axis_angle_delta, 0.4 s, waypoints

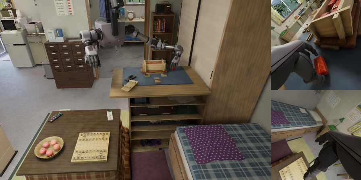R 593 -425 391, 0 0 -100, 100 0 0, 96, tips 15 -12 123, 26 105 124, 5 106 125, -16 106 122, -40 102 103. L 433 592 43, 0 -1 -100, -33 94 -1, 45, tips 15 -5 124, 24 -87 126, 5 -43 74, -11 -40 66, -27 -38 59. Base. Camera 1811 -836 914, -72 46 -52, 54 84 -1

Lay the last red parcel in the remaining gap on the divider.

right position: 0.0 0.0 0.0; thumb: 0.0 0.0 0.0
left position: 0.0 0.1 -0.3; rotation: 0.94 -0.32 -0.05 0.1; gripper: 2.4; thumb: 0.1 -0.8 0.0; index: 0.0 0.9 0.0; middle: 0.0 0.0 -0.3; ring: 0.0 0.0 -0.3; little: 0.0 0.0 -0.2
base: 0.0 0.0 0.0
